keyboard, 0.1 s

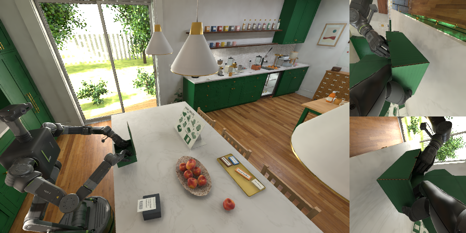R -385 926 837, 59 76 27, -42 1 91, 4, tips 15 34 124, 20 54 125, 4 54 126, -13 54 122, -28 52 109. L -477 948 1032, 65 69 31, -43 0 90, 5, tips 11 -36 123, 21 -56 124, 3 -56 126, -12 -57 121, -27 -56 109. Base. Camera 1042, -1 53 85, 100 1 0

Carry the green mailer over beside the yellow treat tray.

R> x4 index 1 1 1 L> x4
